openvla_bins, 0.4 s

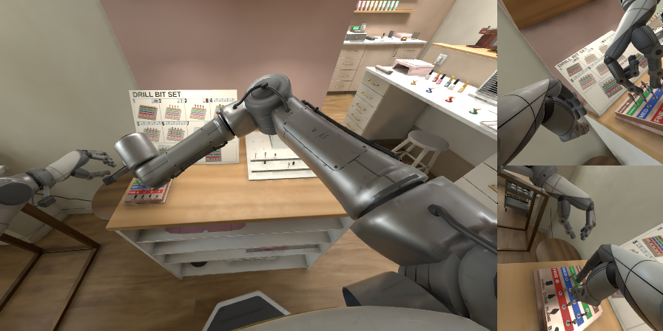R -377 54 598, -5 67 74, -75 -51 41, 4, tips 16 36 134, 17 65 135, 7 47 80, -11 44 71. L -517 10 610, 21 20 96, -30 94 -13, 15, tips 16 -35 134, 24 -66 136, 6 -66 135, -11 -67 131. Base. Head -14 45. Camera 517, 0 -71 -71

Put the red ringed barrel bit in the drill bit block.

157 105 118 128 121 121 9 128 128 128 128 128 128 128 128 128 128 128 128 128 128 128 128 128 128 35 128 128 128 128 128 128 128 128 128 128 128 128 128 128 128 128 128
